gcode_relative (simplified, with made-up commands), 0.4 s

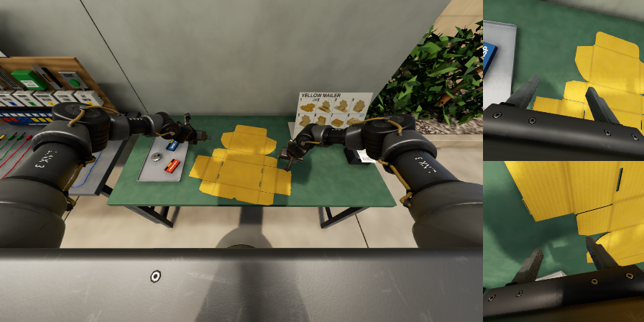R 624 -250 79, 34 -2 -94, 21 98 6, 76. L 720 216 156, 58 -18 -79, -20 -98 8, 83. Base. Head 0 56. Camera 121 0 811, 56 0 -83, 0 -100 0

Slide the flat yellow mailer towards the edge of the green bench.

T1 G91 G1 X2.1 Y-0.7 Z-36.1 A0.0 B0.2 C0.4 S14.3
T2 G91 G1 X2.0 Y0.2 Z-92.6 A0.0 B-0.2 C0.0 S21.5
